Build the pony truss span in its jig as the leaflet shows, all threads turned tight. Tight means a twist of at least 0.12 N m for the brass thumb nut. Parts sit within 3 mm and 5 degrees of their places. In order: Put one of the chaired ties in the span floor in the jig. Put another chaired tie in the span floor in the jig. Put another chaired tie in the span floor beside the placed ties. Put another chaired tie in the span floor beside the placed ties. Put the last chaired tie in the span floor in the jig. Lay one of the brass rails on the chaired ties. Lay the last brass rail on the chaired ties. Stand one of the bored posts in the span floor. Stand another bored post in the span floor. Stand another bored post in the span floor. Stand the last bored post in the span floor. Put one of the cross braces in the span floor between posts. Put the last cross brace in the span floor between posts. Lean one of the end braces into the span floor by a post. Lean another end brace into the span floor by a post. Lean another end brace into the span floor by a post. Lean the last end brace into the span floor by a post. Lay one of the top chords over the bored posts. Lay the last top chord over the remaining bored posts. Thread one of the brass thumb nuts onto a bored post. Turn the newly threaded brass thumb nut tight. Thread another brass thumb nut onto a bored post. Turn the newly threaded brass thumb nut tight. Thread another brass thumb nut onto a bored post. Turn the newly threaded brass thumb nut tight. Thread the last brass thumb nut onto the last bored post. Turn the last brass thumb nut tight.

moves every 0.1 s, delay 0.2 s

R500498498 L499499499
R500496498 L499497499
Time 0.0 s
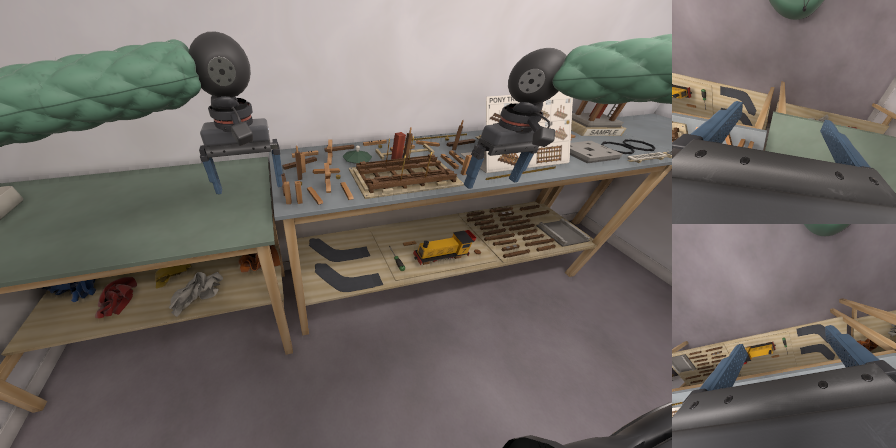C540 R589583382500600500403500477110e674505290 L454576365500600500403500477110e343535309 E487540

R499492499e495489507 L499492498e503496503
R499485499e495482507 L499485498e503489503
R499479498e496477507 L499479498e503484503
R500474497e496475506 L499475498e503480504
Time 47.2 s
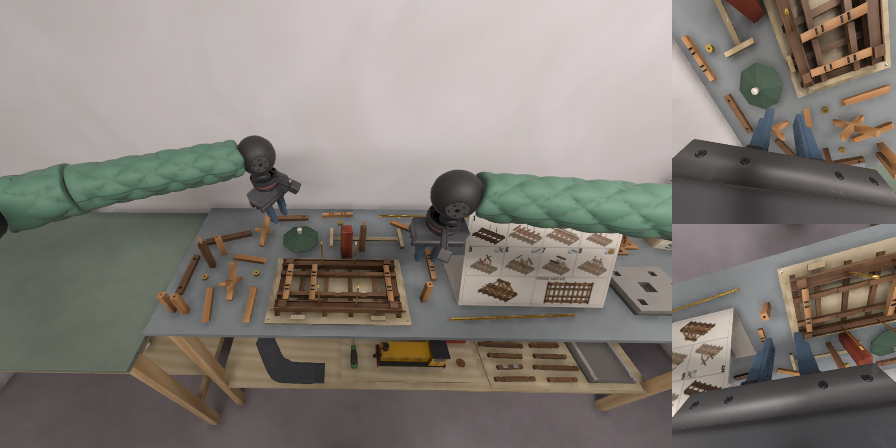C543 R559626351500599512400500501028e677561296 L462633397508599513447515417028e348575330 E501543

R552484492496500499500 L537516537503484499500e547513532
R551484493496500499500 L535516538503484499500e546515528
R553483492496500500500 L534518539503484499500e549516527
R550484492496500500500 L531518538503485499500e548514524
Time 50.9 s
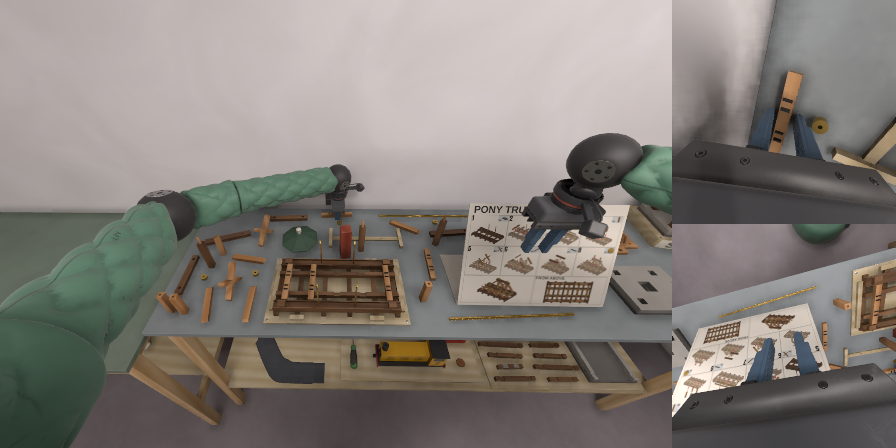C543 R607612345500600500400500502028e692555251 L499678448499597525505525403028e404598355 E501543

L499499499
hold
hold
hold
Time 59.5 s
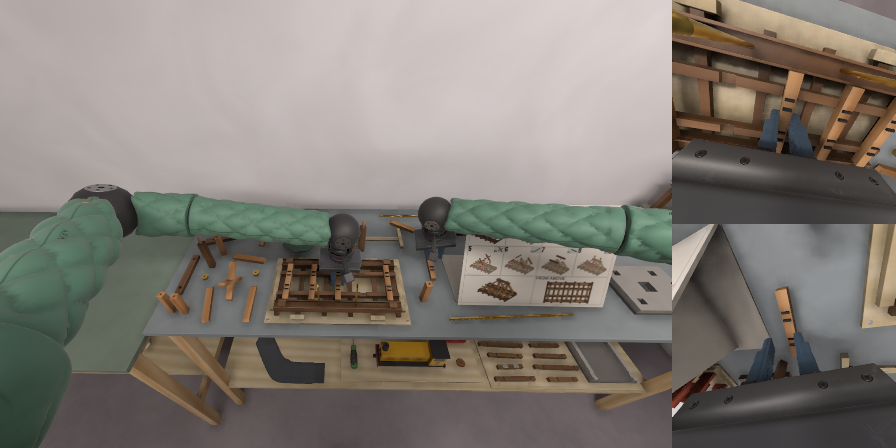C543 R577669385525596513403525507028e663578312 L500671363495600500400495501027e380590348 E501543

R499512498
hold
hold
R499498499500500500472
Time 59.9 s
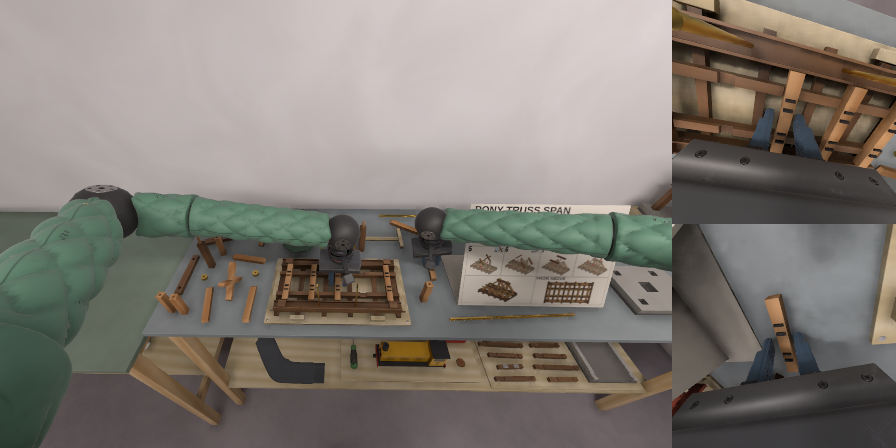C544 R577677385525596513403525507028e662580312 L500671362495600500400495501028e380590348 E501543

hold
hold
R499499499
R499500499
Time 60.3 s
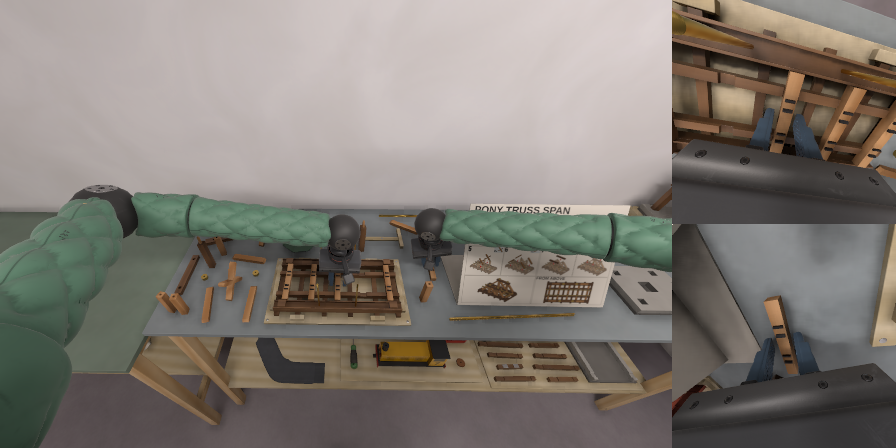C543 R577677385525596513403525507017e662580313 L500671362495600500400495501028e380590348 E501543

hold
hold
hold
R499494499 L499492499
R499486499 L498482499
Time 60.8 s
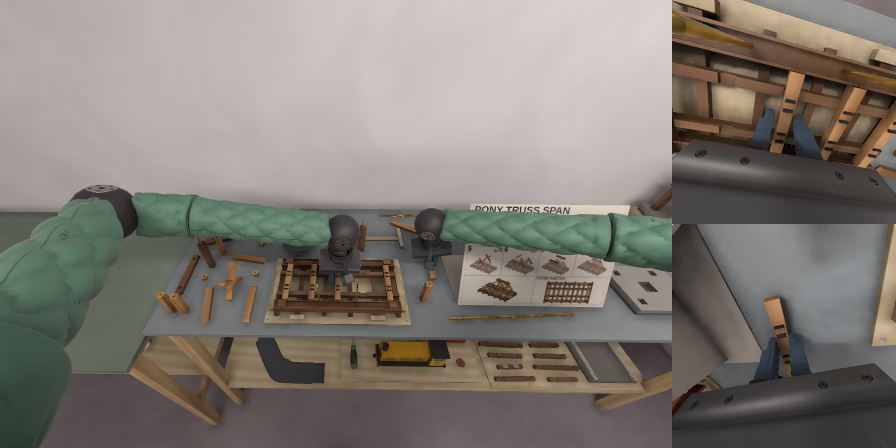C543 R577677385525596513403525507015e662580313 L500671362495600500400495501028e380590348 E501543

R496471498 L490469498e491483500
R491459495 L480460496500500499500e481476496
R481453491500500501500 L468457495
R471454488500499502500e494486511 L459461493
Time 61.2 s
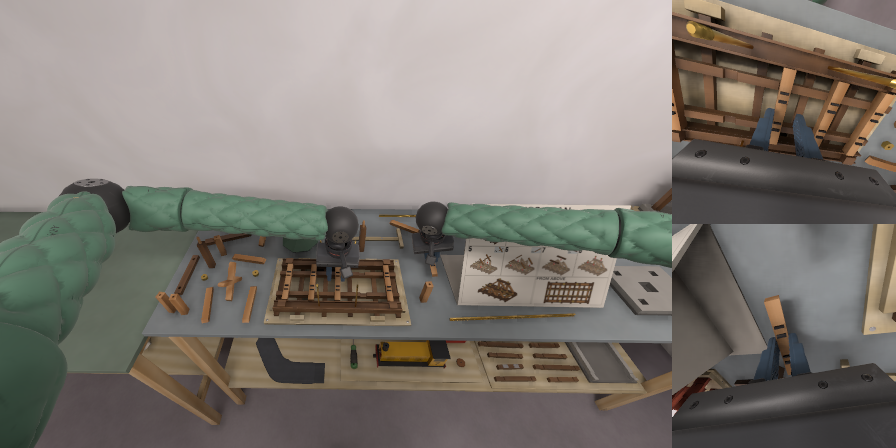C544 R575667384525596513403524507015e663576312 L496660362496600500400496501028e374583347 E501543

R462459485500499502500 L453465494
R456467483500499502500 L451469494
R451476480500499503500 L450471494500500499500
R449482479500498504500e475503526 L449472493e456481465
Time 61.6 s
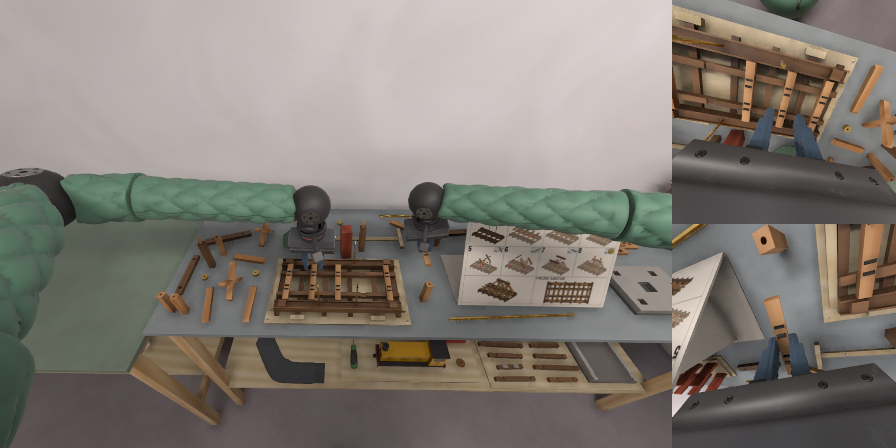C543 R561650379522597514403521506015e660572317 L478645360497600500400497501028e357574337 E501543

R448491478500498504500e472505527 L449475493e458481464
R447497478500499504500e468510528 L449476492e460484462
R447506478500499504500e466516528 L448477493e461487457
R450514479500498503500e465520525 L448478493e462487457
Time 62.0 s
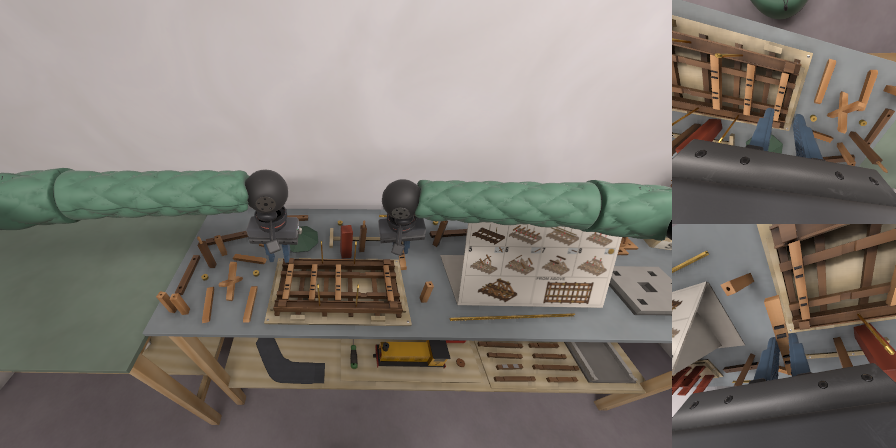C543 R539646370517598514401516504015e650573327 L457634357498600501400498501028e338566320 E501543

R456526481500498503500e467525521 L446478493500500500500e464487452
R467532486500499503500e473527514 L448479492499501499500e469489451
R481532491e483523507 L449479492e471491451
R493526495 L449479493500500500500e474492451
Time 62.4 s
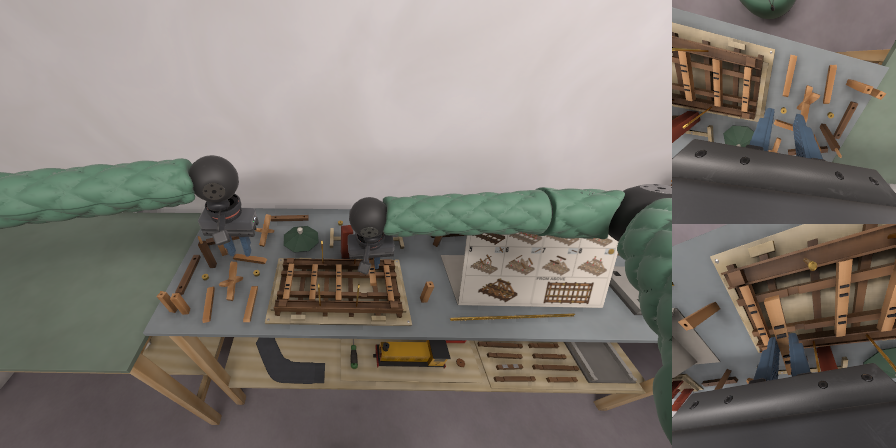C543 R521656363512598514401512502015e638582336 L435625354499600500400499502028e323560299 E501543

R500518498 L448480493e477494450
R502510499 L448481492500500500500e480494451
R501505500 L449481493
R501505498 L452484493
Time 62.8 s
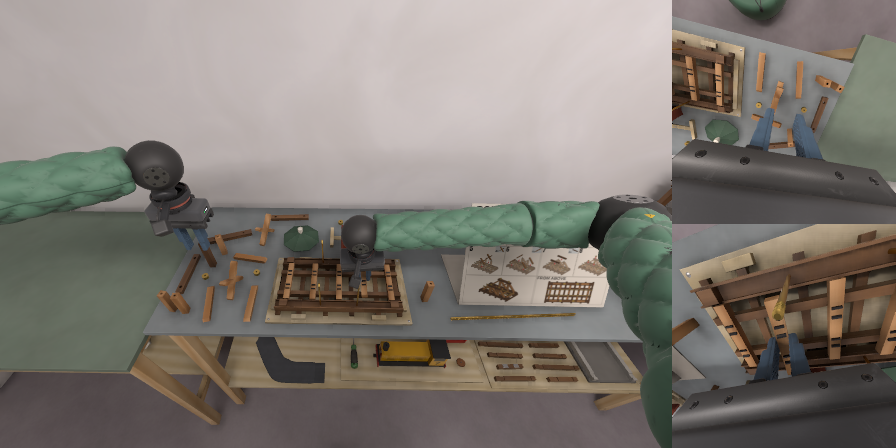C543 R519664362511598514401511502015e636587336 L412618352500600500400500502028e312556276 E501543

R501501499 L464487495500500500500
L478492497
R502500500 L491496499
L499498499
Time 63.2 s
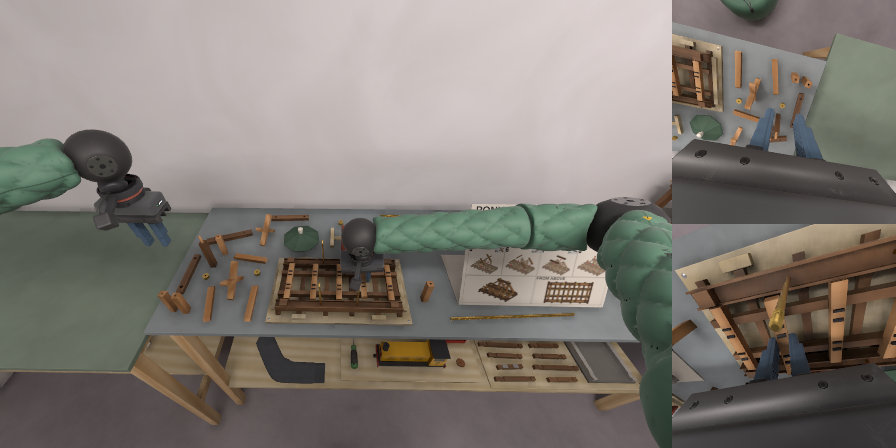C543 R520666363512598514401512502015e636588337 L396613350500600500400500502028e308555260 E501543

R501499499
hold
hold
hold
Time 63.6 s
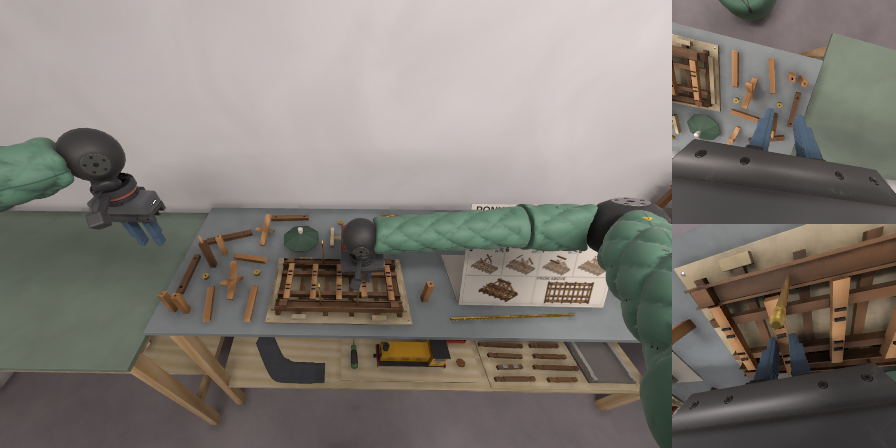C543 R520666362512598514401511502015e636588336 L396612350500600500400500502028e307555259 E501543

hold
R502499499 L503498499
R503499499 L503498499
hold
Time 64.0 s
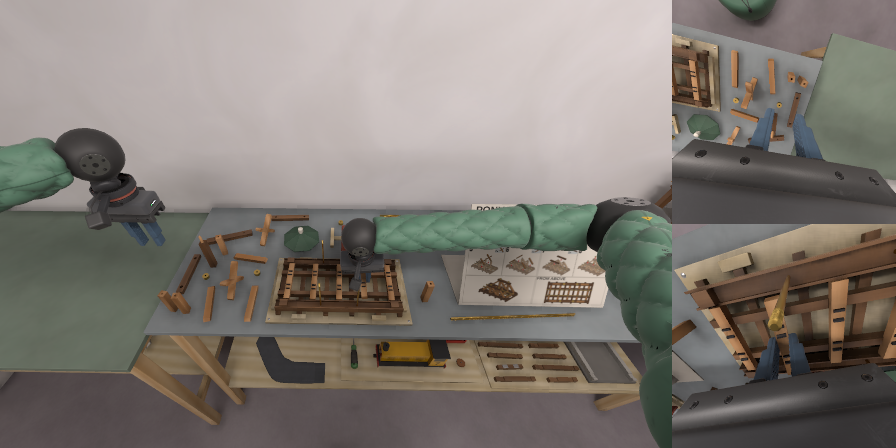C543 R520666363512598514401512502015e636588337 L396612350500600500400500502028e307555260 E501543

hold
hold
R500499499500500503500
R501499499500499505500
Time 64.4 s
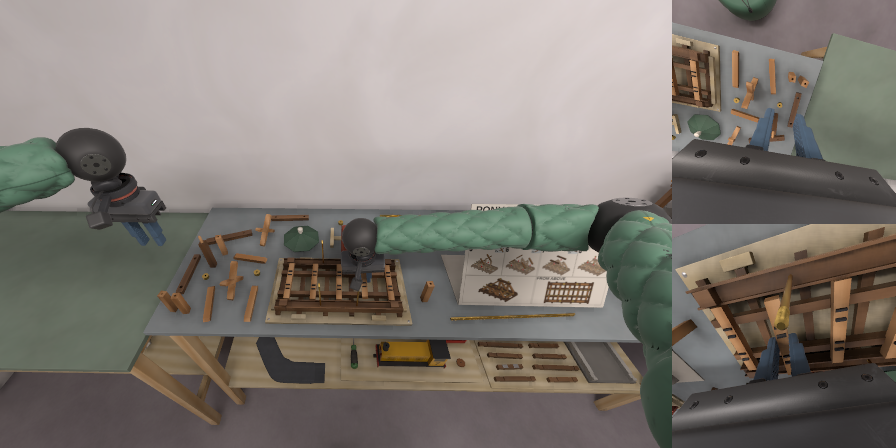C543 R520666362512598514401512502015e636588336 L396612350500600500400500502028e307555260 E501543

R501499499500499507500
R501499499501500508500
R501499499501500507500
R501499499500500505500
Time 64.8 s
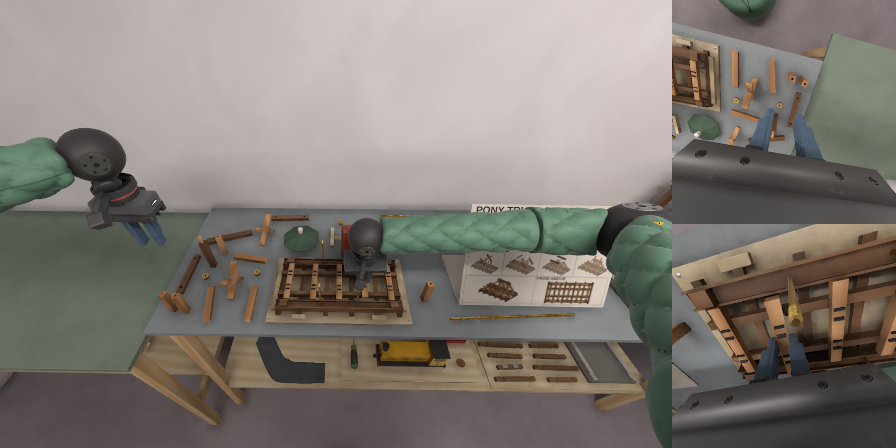C543 R520666362503599515400503501015e641589333 L396612350500600500400500502028e307555260 E501543

R500499498
R500500498500500502500
hold
R501500499
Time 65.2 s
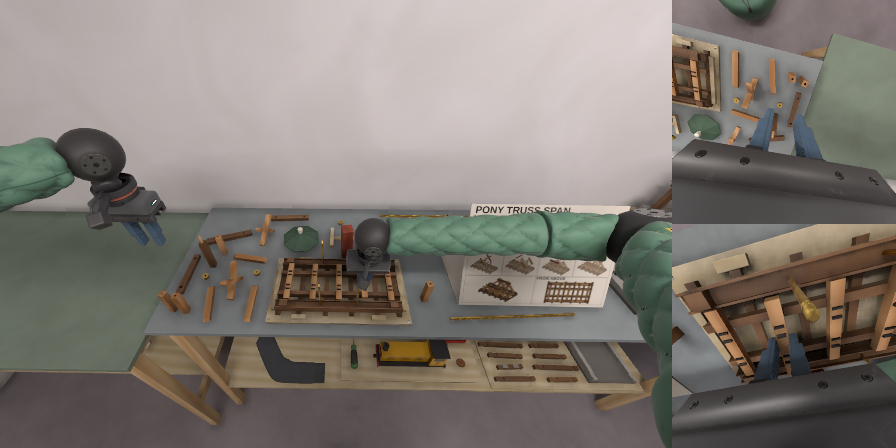C543 R520666362498599514400498501015e643590330 L396612350500600500400500502028e307555260 E501543

hold
hold
hold
hold
R501498499500499501500
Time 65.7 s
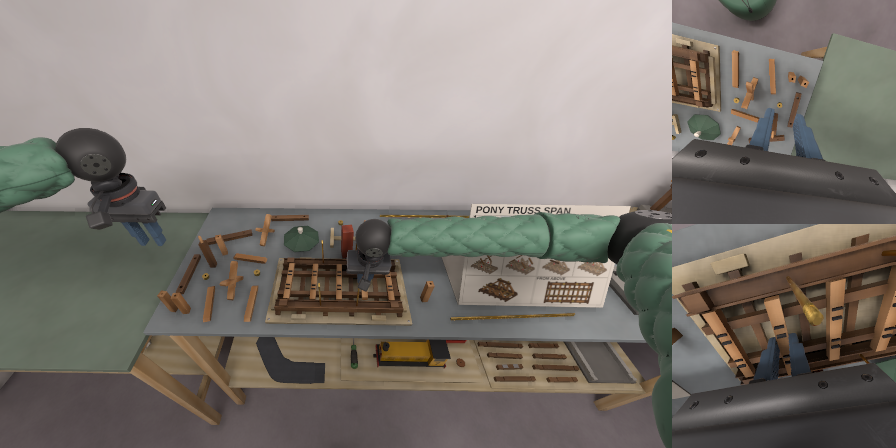C543 R520667362497599515400497501015e643590330 L396612350500600500400500502028e307555260 E501543

R501498499500499502500
R502499499500500503500
R502499499
R501498499500500502500
R500498499
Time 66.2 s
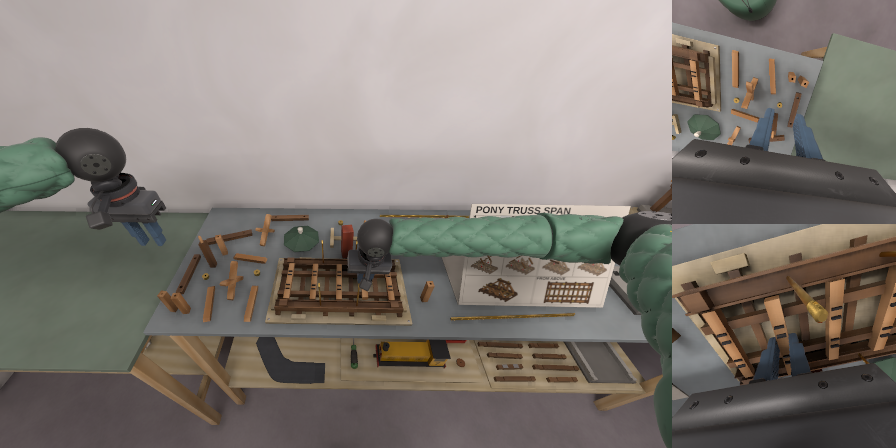C543 R520666362494599514400494500015e645591329 L396612350500600500400500502028e307555260 E501543

hold
hold
hold
R501501500
R501503500
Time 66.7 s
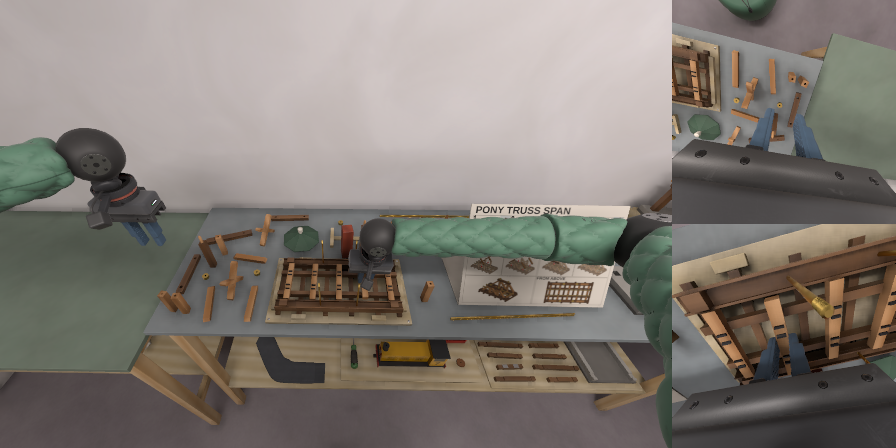C543 R520666362493599514400493500015e645591328 L396612350500600500400500502028e307555260 E501543

R501503499
R501502498
R501502498
R501502498
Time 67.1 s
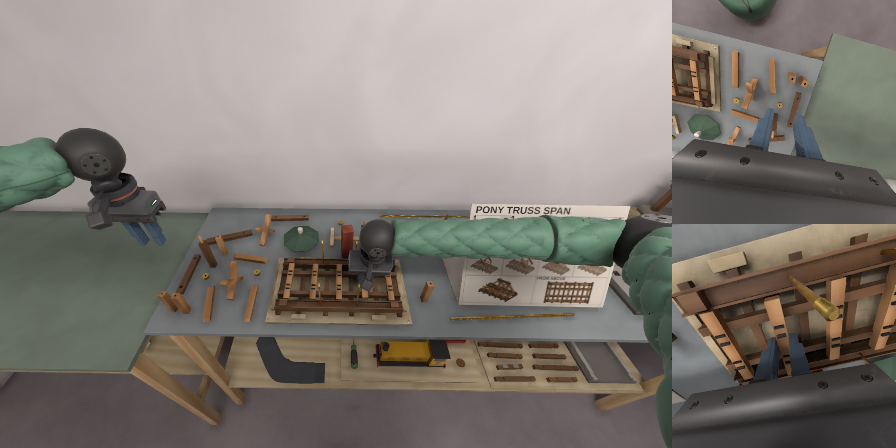C543 R520667363493599515400493500015e645591328 L396612350500600500400500502028e307555260 E501543

R501502499
R501503499
R501503499
R501503499
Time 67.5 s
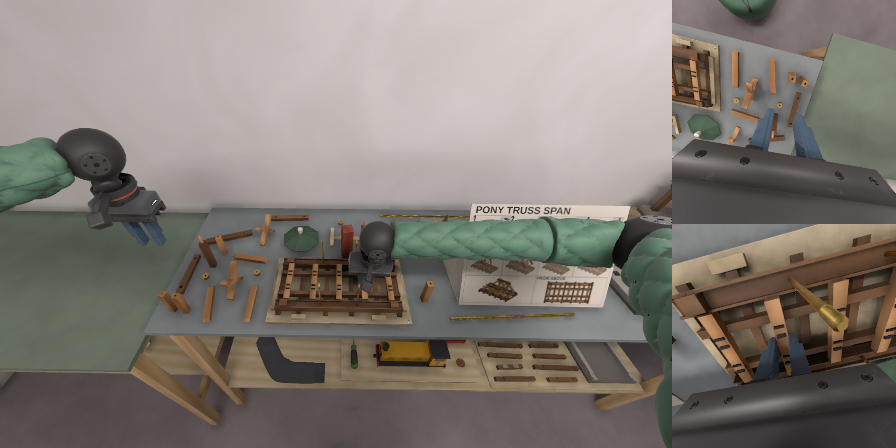C543 R520669362493599514400493500015e645592328 L396612350500600500400500502028e307555260 E501543

hold
hold
R500502499
hold
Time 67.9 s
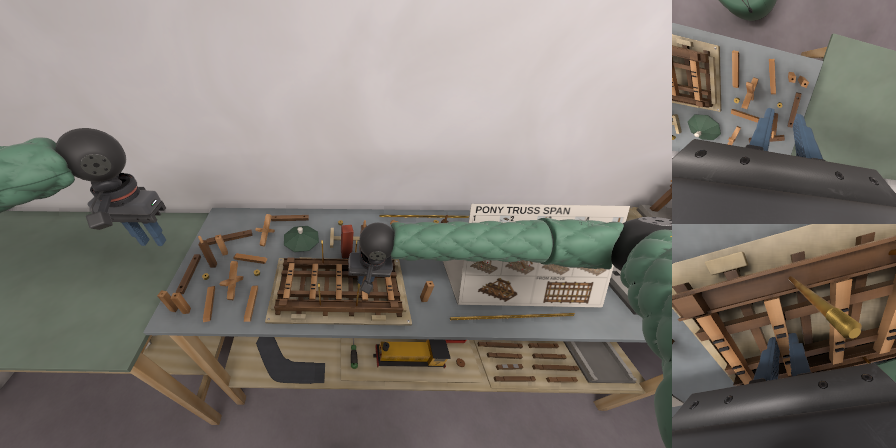C543 R520669363493599515400493500015e645593328 L396612350500600500400500502028e307555260 E501543

R500502499500499500513
hold
hold
hold
R502497499
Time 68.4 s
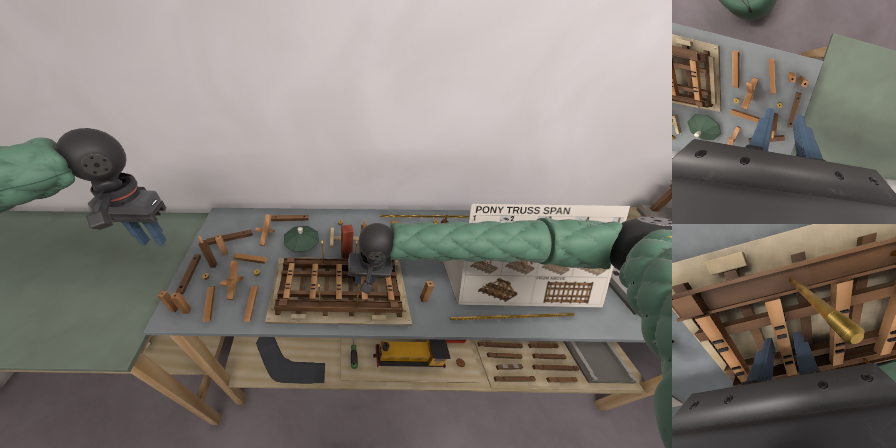C543 R520670363494599514400494500028e645593328 L396612350500600500400500502028e307555260 E501543

R502491499
R502484498e500491503
R508473497500497500500e508482500
R516464495499492500497e515476495
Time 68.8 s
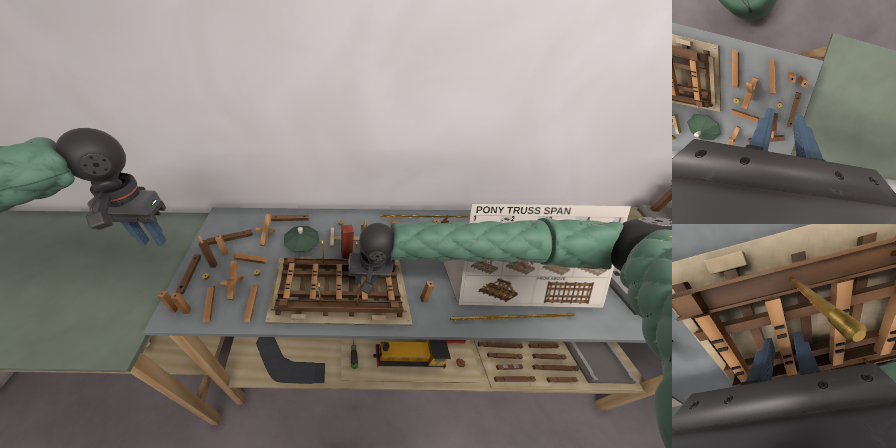C543 R520668363493599514400493500028e645591328 L396612350500600500400500502028e307555260 E501543

R528463493499487500500e525472486
R536469490498484499500e530474479
R541475490498482499500
R540480490498482499500
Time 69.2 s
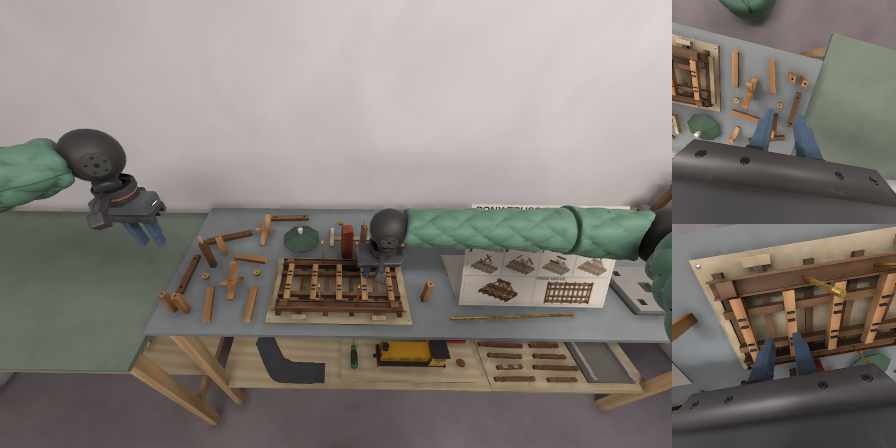C543 R529655360492599513401493486025e656580321 L396613350500600500400500502028e307555260 E501543

R541484490499482498500
R540486490499482498500
R540489490498481498500e524484471
R541489490499481498500e524483469
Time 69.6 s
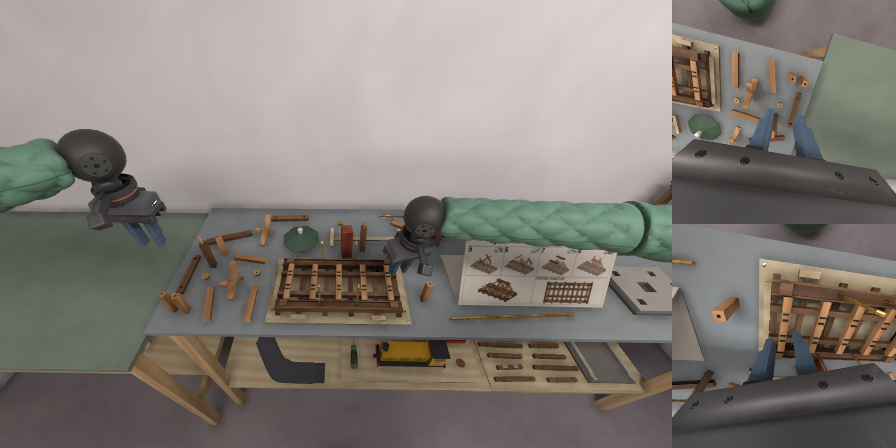C543 R545647357491599508408495461025e669573309 L396613350500600500400500502028e307555260 E501543

R541491490499482498500
R541493490499482498500
R541494490499482498500
R541496490499481498500
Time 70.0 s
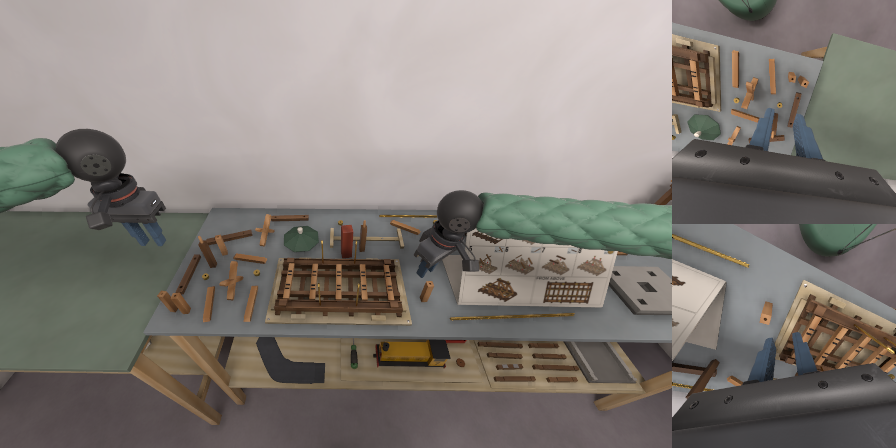C543 R562643353492600504422496437025e679566293 L395612350500600500400500502028e307555260 E501543

R541497490499481498500
R541498490500482498500
R540500491500482498500e512493470
R540502491500481498500e511494470
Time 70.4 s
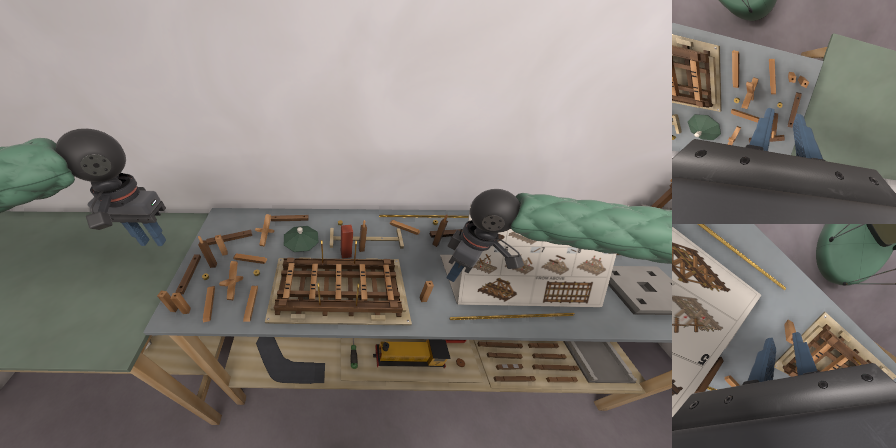C543 R579642350494600501442497419025e686564278 L395612351500600500400500502028e306555260 E501543

R541503491500481498500e510494470
R541505490500482498500
R541508490500482498500
R540513490500482498500
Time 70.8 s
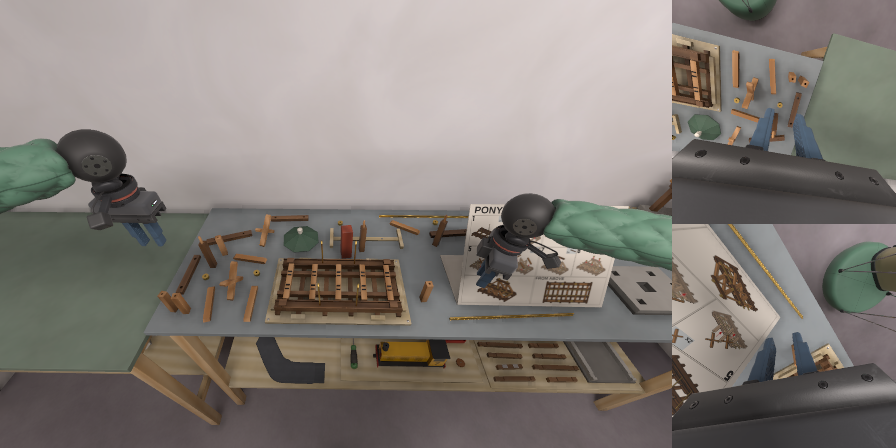C543 R596643346496600500466498406025e691561263 L395613351500600500400500502028e306555260 E501543

R540519491501481498500
R538525492501482498500
R532534493501486498500
R520538495501491499500
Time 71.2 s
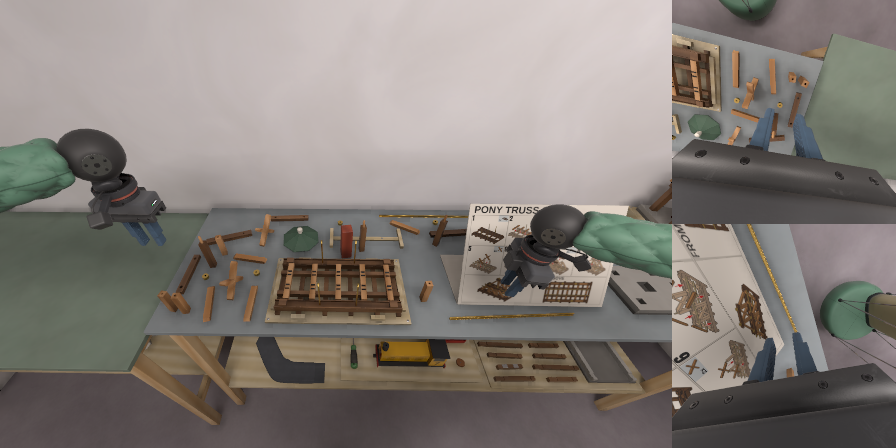C543 R612650343499600500492500400025e694561250 L395612351500600500400500502028e306555261 E501543

R510531497500495499500
R503518499
R500508500
R499503498
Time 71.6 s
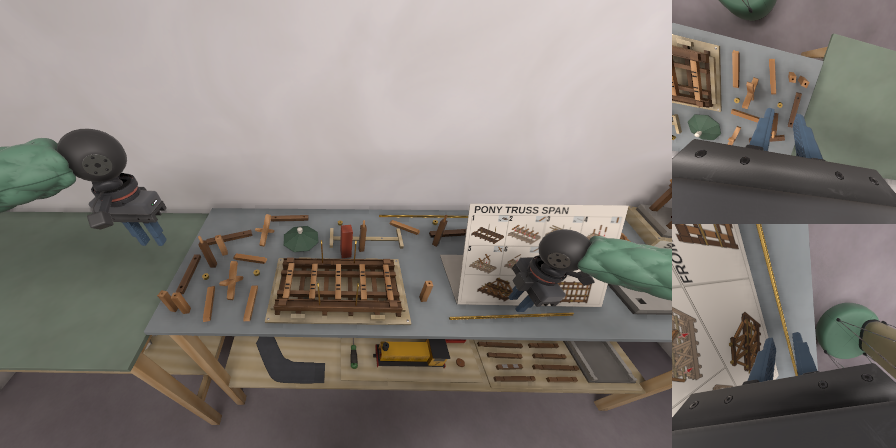C543 R620664342500600500505500400025e693563250 L395612351500600500400500502028e306555261 E501543

R499500498
hold
hold
hold
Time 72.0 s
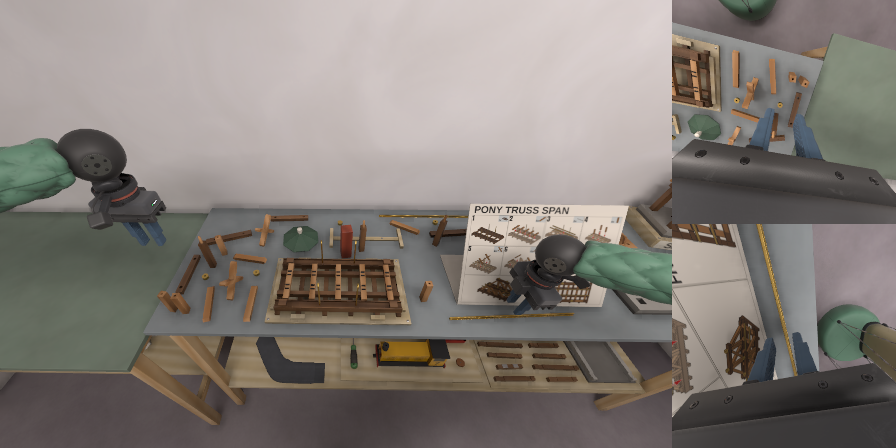C543 R620666341500600500504500400025e694563250 L395612351500600500400500502028e306555261 E501543

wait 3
R499499499
hold
R499499500
hold
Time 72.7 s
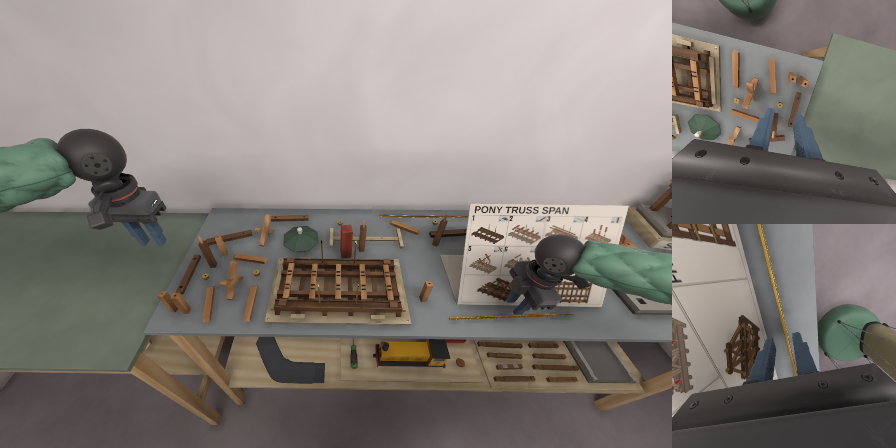C543 R620666341500600500504500400025e694563251 L395612351500600500400500502028e306555261 E501543

hold
R500505499
R500513499
R500523499
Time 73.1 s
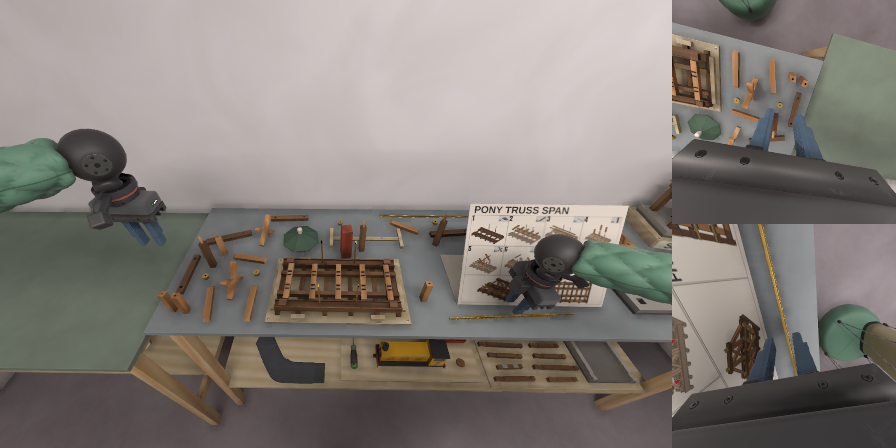C543 R620667342500600500504500400025e693563251 L395612351500600500400500502028e306555261 E501543

R501528499e497506516
R501523499500501500500
R500512500
R500504499
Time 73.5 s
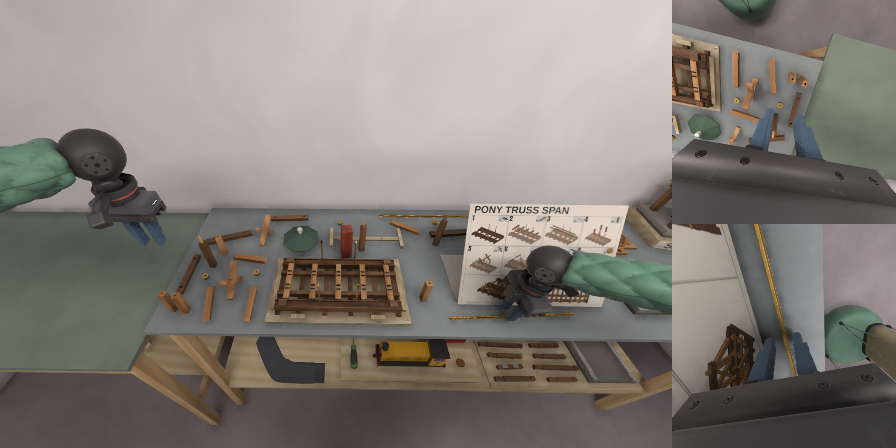C543 R620677342500600500504500400025e693565255 L395612351500600500400500502028e306555261 E501543

hold
hold
R500499499501500500475
hold
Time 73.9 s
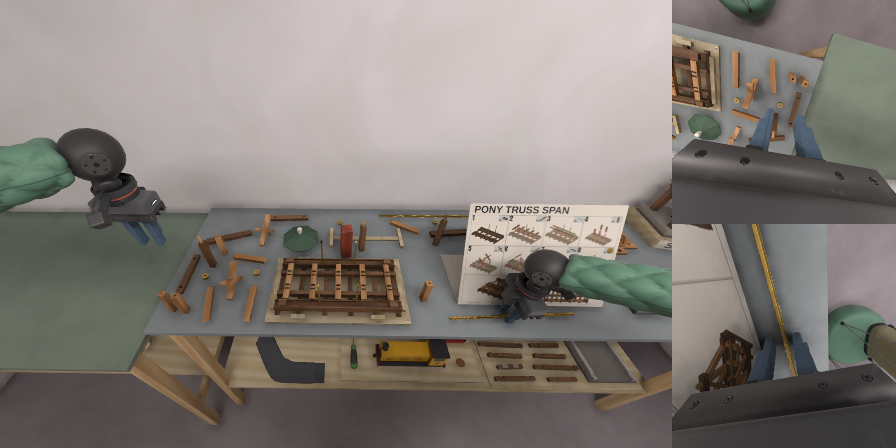C543 R620679342500600500504500400025e692566256 L395612351500600500400500502028e306555261 E501543

R500499499500500500500
hold
hold
hold
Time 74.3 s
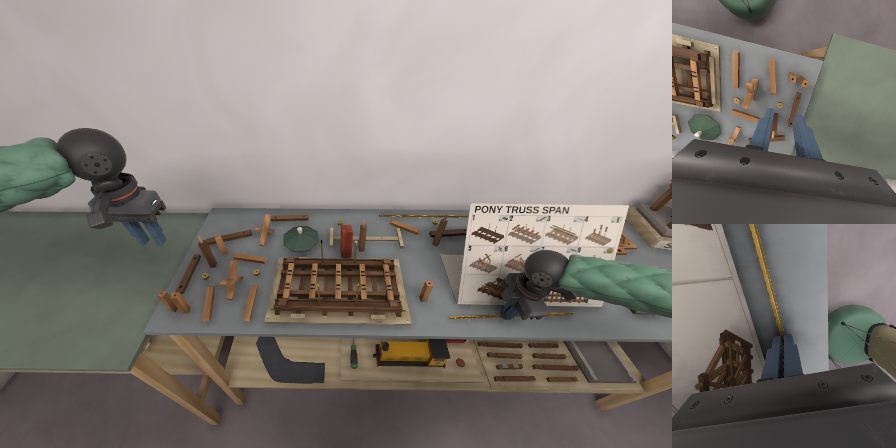C543 R620679342500600500504500400003e692566256 L395612351500600500400500502028e306555261 E501543

R500493499 L505500498
R499486499 L513502497
R496473500 L524504496
R492462500 L534507496
R483454501 L543509495
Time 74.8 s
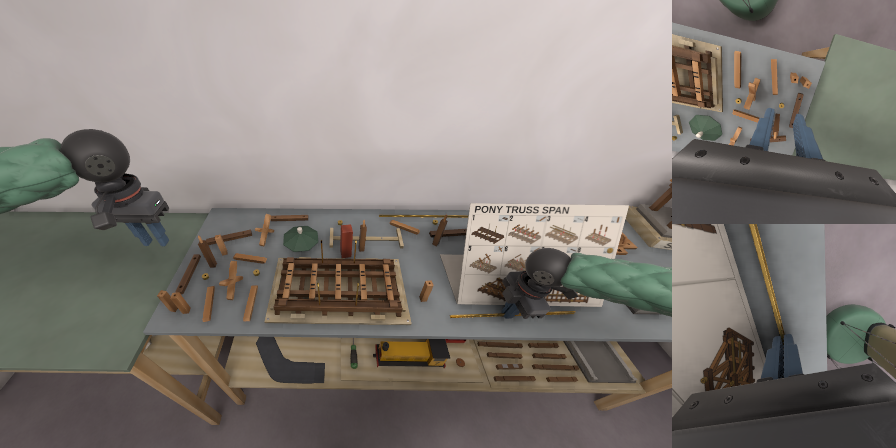C543 R620675342500600500504500400003e693564254 L399613350500600500400500502028e307556265 E501543

R474453502 L547510495e516502547
R464457505 L548510495e518503548
R458463505 L547510495
R452469505500501500500 L545510494
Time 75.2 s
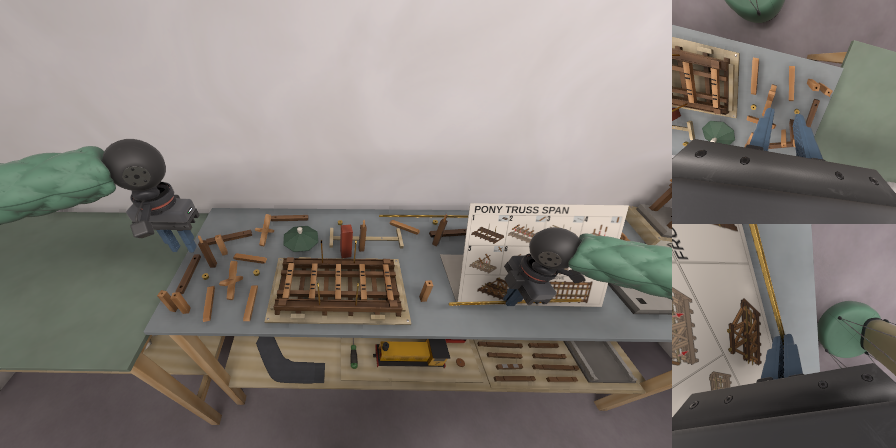C543 R611658343500600500503500400003e692562256 L417618349499600500400499502028e313557282 E501543

R450474505 L539507495e520503541
R448477506e484500552 L529505495
R447480506 L517502496
R445483506500501500500 L508500497
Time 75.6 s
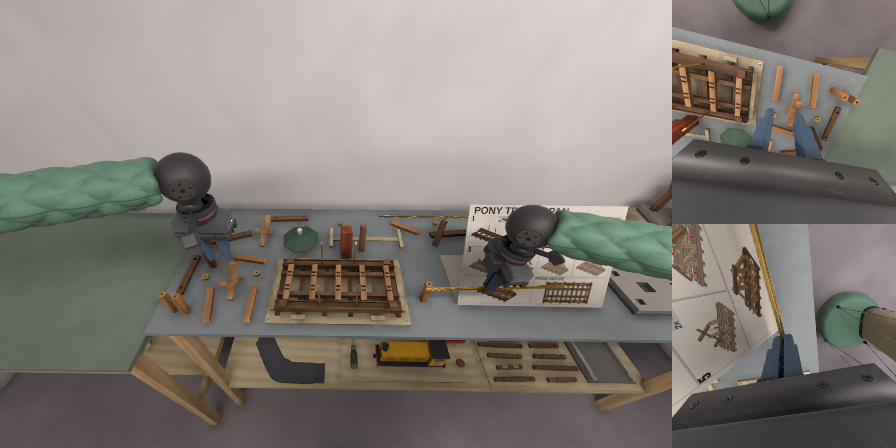C543 R592646345500600500502500400003e688563272 L435622347500600500400500502028e320559297 E501543

R445487505 L501499498
R445490505
R443492506e466505559
R445494507500501500500e463505557
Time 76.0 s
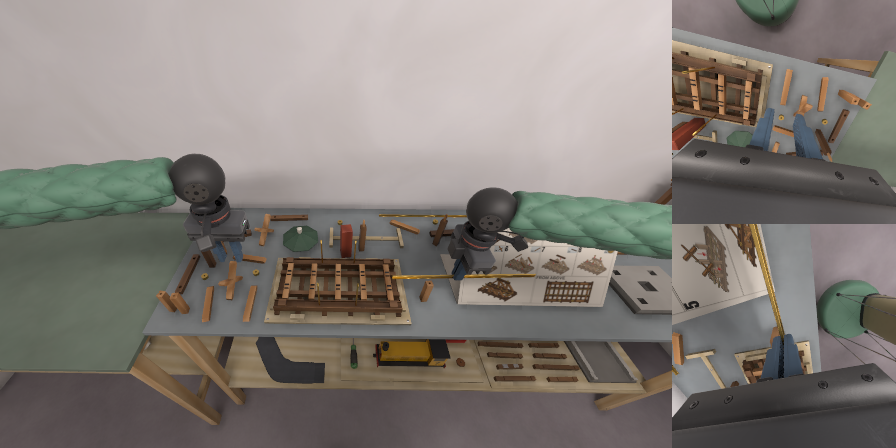C543 R569639348501600500501500400003e678563294 L438622346500600500400500502028e321559299 E501543

R446496507e462504554
R446500507e459506552
R445501506
R446504506500501501500
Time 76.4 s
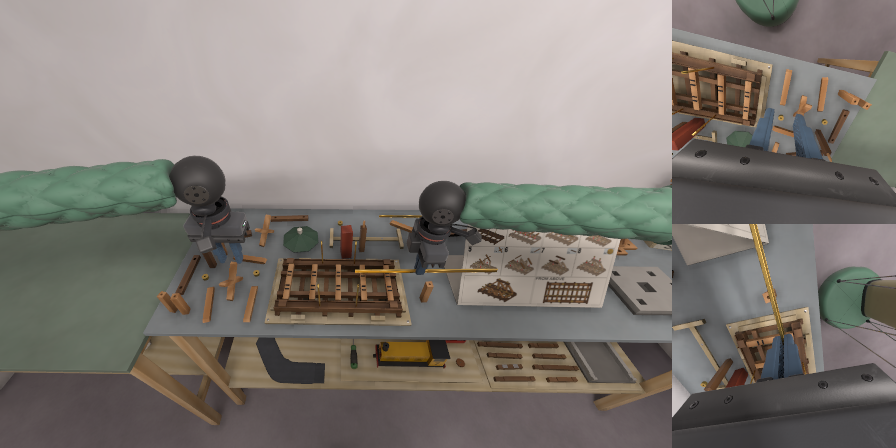C543 R546638351501600500500500400003e662565317 L438623346500600500400500502028e322559299 E501543

R447506506
R448510506e451513539
R448514506501500500500e449513537
R450520506501501500500e451517532
